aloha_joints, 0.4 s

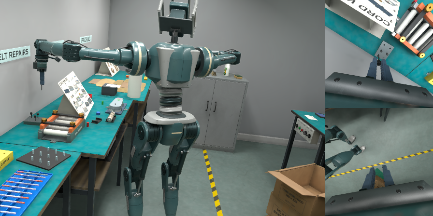R joints 113 76 -110 129 -85 88 -8, 339 -299 245, 0 0 -100, 87 -50 0, 22. L joints 64 97 -67 77 -86 88 -114, 311 659 231, 0 0 -100, -100 8 0, 12. Torso joints 456. Base. Camera -1367 730 644, 85 -43 -30, -42 -90 12
[1.115, 1.698, -1.166, 1.343, -1.507, 1.535, -1.996, 0.11, 1.965, 1.320, -1.921, 2.254, -1.478, 1.536, -0.134, 0.20, 0.456, 0.000, 0.000, 0.000]

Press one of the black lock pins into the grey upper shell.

[1.184, 1.619, -0.992, 1.524, -1.558, 1.763, -1.709, 0.08, 1.965, 1.320, -1.921, 2.255, -1.478, 1.536, -0.134, 0.20, 0.456, 0.000, 0.000, 0.000]
